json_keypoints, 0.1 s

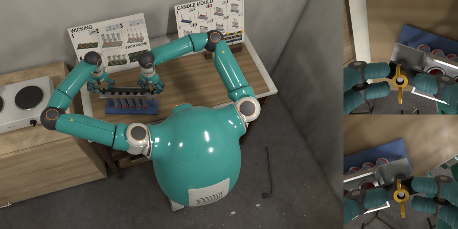R 340 111 1051, 1 -1 -100, -52 -85 1, 24, tips 0 -22 130, 12 19 131, -12 19 131. L 412 349 1050, 3 7 -100, -3 -100 -7, 23, tips 0 22 129, 12 -19 130, -12 -18 130. Base. Camera -417 200 2193, 46 -11 -88, -27 -96 -2
{"right": {"points": [338.6, 112.4, 1170.7, 351.4, 129.2, 1050.6, 328.6, 92.1, 1050.8], "thumb": [0.0, -21.9, 129.6], "index": [11.5, 18.8, 130.7], "middle": [-11.5, 18.6, 130.6]}, "left": {"points": [409.0, 340.8, 1169.5, 411.4, 327.6, 1048.3, 412.9, 370.8, 1051.3], "thumb": [0.0, 21.7, 129.5], "index": [11.5, -18.8, 130.4], "middle": [-11.5, -18.5, 130.2]}, "base": [0.0, 0.0, 0.000]}

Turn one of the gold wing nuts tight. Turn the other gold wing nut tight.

{"right": {"points": [338.7, 112.4, 1170.6, 352.3, 130.6, 1050.5, 327.9, 90.9, 1050.8], "thumb": [0.0, -22.4, 129.6], "index": [11.5, 21.4, 130.7], "middle": [-11.5, 21.5, 130.6]}, "left": {"points": [409.2, 340.7, 1169.4, 411.5, 325.8, 1048.1, 413.1, 372.5, 1051.4], "thumb": [0.0, 22.3, 129.5], "index": [11.5, -21.2, 130.3], "middle": [-11.5, -21.8, 130.2]}, "base": [-0.1, -0.2, 0.000]}
